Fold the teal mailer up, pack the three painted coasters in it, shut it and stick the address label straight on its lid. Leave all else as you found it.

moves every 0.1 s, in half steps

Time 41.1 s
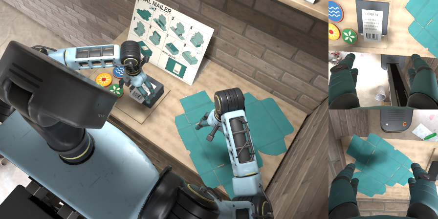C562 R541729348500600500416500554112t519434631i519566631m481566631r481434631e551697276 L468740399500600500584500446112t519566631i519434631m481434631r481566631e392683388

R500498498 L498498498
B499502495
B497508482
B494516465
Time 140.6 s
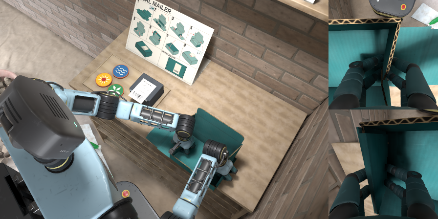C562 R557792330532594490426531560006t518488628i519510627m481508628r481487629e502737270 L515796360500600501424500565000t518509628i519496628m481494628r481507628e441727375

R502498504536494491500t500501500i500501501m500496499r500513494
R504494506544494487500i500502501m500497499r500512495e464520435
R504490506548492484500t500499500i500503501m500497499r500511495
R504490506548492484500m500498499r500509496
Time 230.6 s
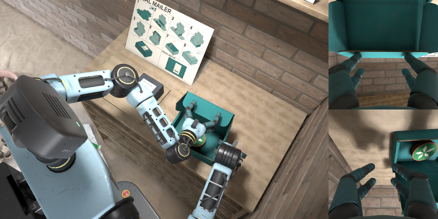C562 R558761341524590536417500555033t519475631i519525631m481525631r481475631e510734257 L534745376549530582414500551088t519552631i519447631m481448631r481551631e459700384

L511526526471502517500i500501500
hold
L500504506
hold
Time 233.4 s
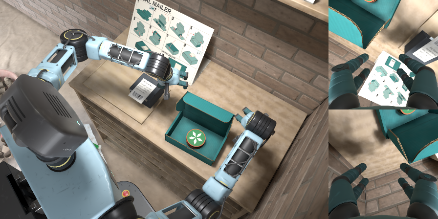C562 R575742363514589542437475574069t519458631i519542631m481542631r481458631e521719284 L507741407530591529405528511061t519539631i519463631m481462631r481539631e418694416

R472492559493530530500i500496500m500496500r500504500 L542500497478482495500t500498500i500501500m500502500r500498500
R464496557491530530500t500500499i500499500m500499500r500501500 L542500497478482495500t500498500i500500501m500501500r500499500
R464498551491528528500t500505499i500492499m500492499r500508499 L540498495480482495500r500499500
R473498535493520520500t500501500i500499500m500500499r500501500 L528500495486486496500
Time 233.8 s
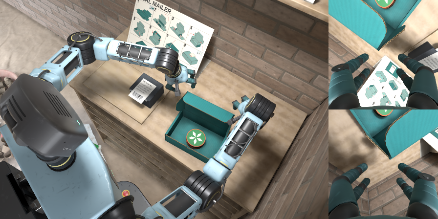C562 R570741373505593537456469584061t519460631i519538631m481538631r481462631e521711295 L515741407529593520405531497060t519538631i519462631m481462631r481538631e424695414

Ri500501500m500501500r500499500
Ri500503500m500503500r500497500
R496498498i500502500
hold
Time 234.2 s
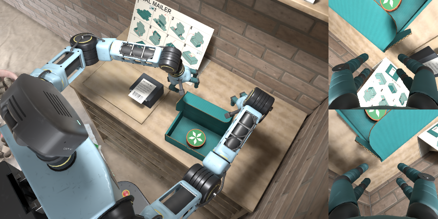C562 R569741376502594535462469587060t519462631i519538631m481538631r481462631e521708298 L517741407530594518405531493060t519538631i519461632m481462631r481538631e426695413

L500498498
hold
hold
R500498494
L498498498
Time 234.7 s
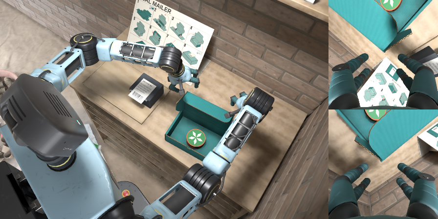C562 R569741376502594535462469587060t519462631i519538631m481538631r481462631e521708298 L517741407530594518405531493060t519538631i519461632m481462631r481538631e426695413

hold
hold
hold
R494520494 L498520494
R490538492500502500500 L500538490
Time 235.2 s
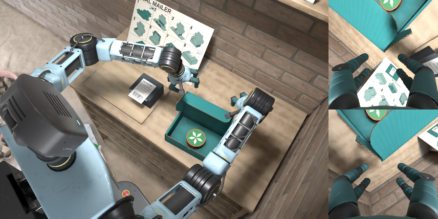C562 R569742375502594535462469587060t519462631i519538631m481538631r481462631e521709298 L517742407530594518405531493060t519538631i519461632m481462631r481538631e426696413

R478540495 L509540480500502500500
R468528501 L519528471
R458516505 L527514465
R454510505 L527508463
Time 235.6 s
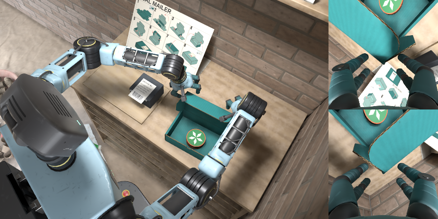C562 R564747376502594535462469587060t519462631i519538631m481538631r481462631e518713296 L519748403530594517405531494060t519538631i519462632m481462631r481538631e428698411

R456510493 L515510460e526502487
R461516479 L501516458
R469524467 L487522456
R473526461t500501499 L479526455
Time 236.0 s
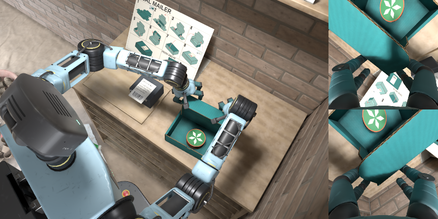C562 R558750374502594535462469587060t518461631i519538631m481538631r481462631e514719293 L521750397530594518405531494061t518538631i519462632m481462631r481538631e431699409

R473528459 L477526457
R475530459 L475530459
R477534463t500501500 L477534463
R479540467 L479540469
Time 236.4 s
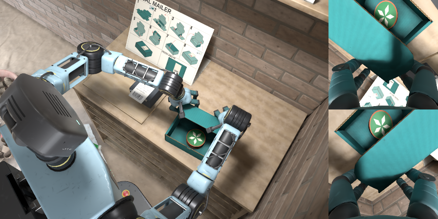C562 R554755367502594535462468587061t518462630i519539631m481538631r481462631e511726287 L517755390530594518405531494061t518538631i519461632m481462631r481538631e429702409

R481544471 L483544473
R485548474 L485546476i500501499
R489550478e479520483 L487548480
R491552484t500500501i500497501 L489550484i500502499
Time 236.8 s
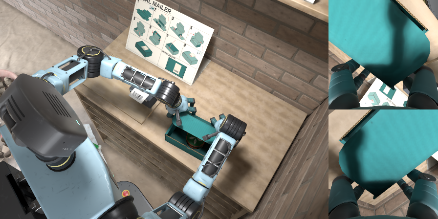C562 R551762363502594535462468587062t518462631i519540631m481538631r481462631e508730283 L514763386530594518405531493061t518538631i519461631m481462631r481538631e428706407

R494552488 L492552490
R498552492 L494550494
R500536494i500496500 L496536496
R500520496i500496500
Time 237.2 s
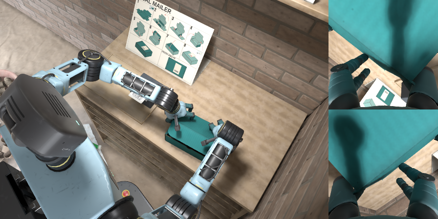C562 R551771362502594535463468587062t518462632i519540631m481538631r481462631e506732281 L513771385530594517405531494061t518538631i519462630m481462631r481538631e427709406

Ri500495500
Lt501499501i500502501
Ri500495500
Rt500501499
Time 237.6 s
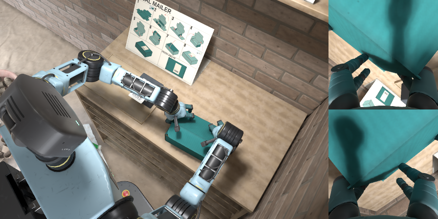C562 R551771362502594535463468587062t518462632i519539631m481538631r481462631e506732281 L513772385530594517405531494061t519538632i519462631m481462631r481538631e427709406

Ri500495500
hold
Ri500494500e518496491 Lt499498499
Re533492481
Re543486475
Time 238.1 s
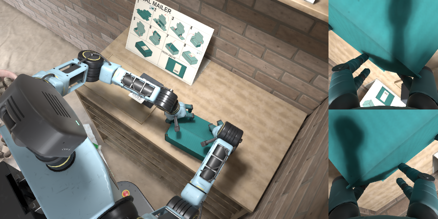C562 R551771362502594535462468587061t518462631i519538631m481538631r481462631e508732280 L513772385530594517405531494060t519538631i519462631m481462631r481538631e427709406

hold
hold
Lt500499500
R500500498
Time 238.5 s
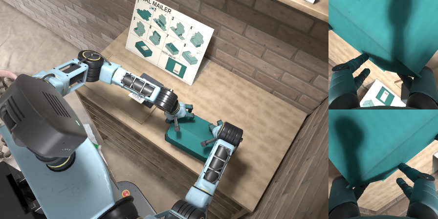C562 R551771362502594535463468587060t518462631i519538631m481538631r481462631e511730277 L513772385530594517405531494060t518538631i519462631m481462631r481538631e427709406

Ri500494499
Rt500501501
hold
R504490496t501500501i500495500m500501500r500499500
R516472493500498498500
R520462497498494498500t500497500i500499500m500503500r500497500
